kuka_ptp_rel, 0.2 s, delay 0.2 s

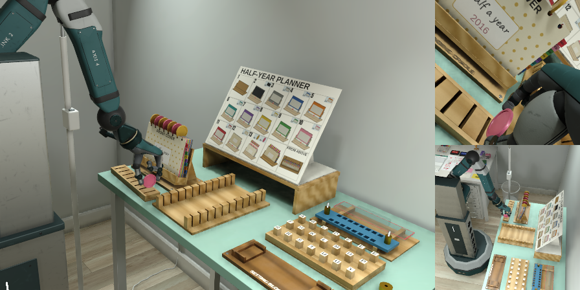R joints 99 32 132 -22 -7, -3 -451 63, -8 1 -100, -6 -100 0, 24, tips 15 19 124, 16 73 125, 6 44 66. Torso joints 674. Base. Camera -1007 161 603, 71 -62 -34, -64 -77 5

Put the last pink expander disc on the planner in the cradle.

PTP_REL {A1 0.00, A2 -0.25, A3 0.01, A4 0.26, A5 0.00}
GRIP(9.2)
SET_middle({middle_x 0.0, middle_y 1.0, middle_z -0.6})
